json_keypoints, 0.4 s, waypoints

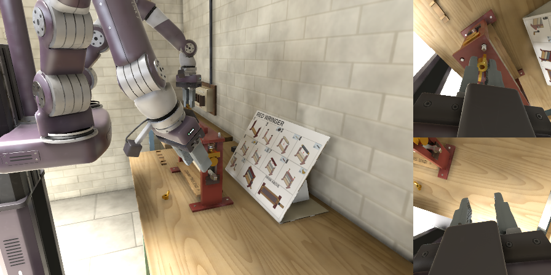R 334 -391 277, 49 25 -84, 45 -89 -1, 40. L 467 153 300, 0 0 -100, 73 -69 0, 17. Base. Camera 184 -898 499, 31 90 -30, 95 -32 -1
{"right": {"points": [276.0, -421.7, 377.2, 320.8, -364.5, 277.1, 347.6, -417.9, 276.4]}, "left": {"points": [467.4, 153.6, 419.8, 480.3, 140.5, 299.8, 453.6, 165.9, 299.8]}, "base": [0.0, 0.0, 0.000]}

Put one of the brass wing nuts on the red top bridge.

{"right": {"points": [275.4, -421.8, 377.3, 320.2, -364.5, 277.3, 347.0, -418.0, 276.6]}, "left": {"points": [476.1, 159.3, 409.9, 486.1, 149.4, 289.9, 466.3, 168.6, 289.9]}}
